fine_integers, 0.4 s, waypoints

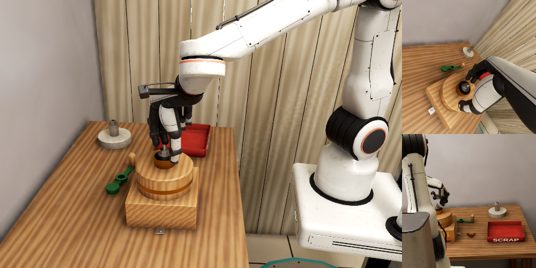R 534 116 204, 1 0 -100, 57 -82 0, 72, tips 21 20 177, 34 113 178, 9 113 178, -14 58 94, -30 55 84. Base. Camera 348 844 641, 12 -87 -47, -99 -16 4
53376,11561,20351,-29964,-9394,-98,7180,2126,1985,17699,3378,11274,17817,860,11315,17798,-1393,5755,9361,-3018,5495,8420,0,0,0

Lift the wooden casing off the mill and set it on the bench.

53614,11241,20091,-29919,-9542,-72,6418,2126,2485,17699,3378,10824,17817,860,10915,17798,-1399,5762,9384,-3014,5554,8331,-38,32,0
